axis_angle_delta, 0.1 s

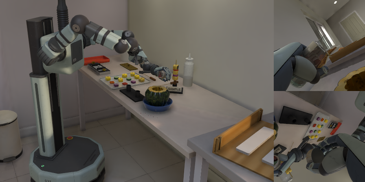R 545 -31 283, 53 72 -45, -84 39 -36, 33, tips 13 17 105, 18 62 106, 3 63 105, -10 53 101. L 680 31 165, 54 -63 -55, -60 17 -78, 0, tips 14 -29 101, 15 -47 101, 4 -35 102, -10 -41 100. Base. Camera 964 -1591 747, -25 89 -37, 96 28 1

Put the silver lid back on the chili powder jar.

right position: 0.0 0.0 0.1; gripper: 1.8; thumb: 0.1 2.2 -0.6; index: 0.0 -1.4 -0.3; middle: 0.1 -0.8 -0.2; ring: 0.0 -0.1 0.0
left position: -2.2 -0.8 0.8; rotation: -0.71 0.64 -0.29 5.2; thumb: 0.4 -3.2 -1.6; index: 0.2 1.3 -0.5; middle: 0.0 0.6 -0.3; ring: 0.0 0.1 -0.1
base: 0.0 0.0 0.0
